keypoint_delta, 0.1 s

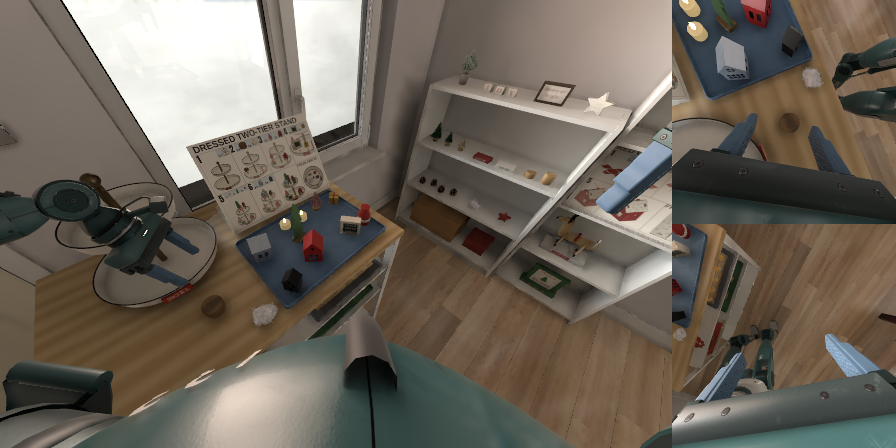R 362 156 181, 0 100 0, 99 0 -11, 110. L -326 411 276, 41 91 6, 13 0 -99, 72. Base. Head 6 46. Camera 580, 0 72 70, 100 0 0

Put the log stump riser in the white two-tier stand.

R500500500 L500553490505495491521495493 B500500500 E500499
